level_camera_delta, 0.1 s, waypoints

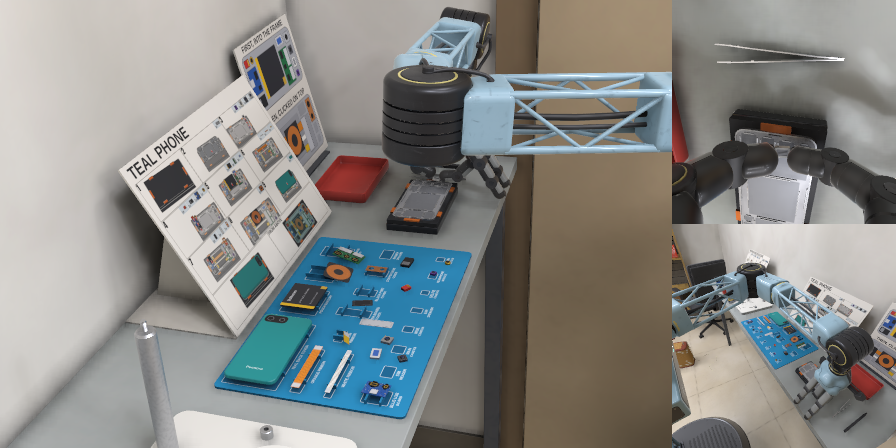R 144 724 1556, -18 98 -5, 94 16 -31, 7, tips 0 -17 158, 30 122 159, 0 13 160, -30 122 159. Camera 759, -3 46 89, 100 7 0

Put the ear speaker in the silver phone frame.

R499509496500500500497t500501499m500498499r500500500
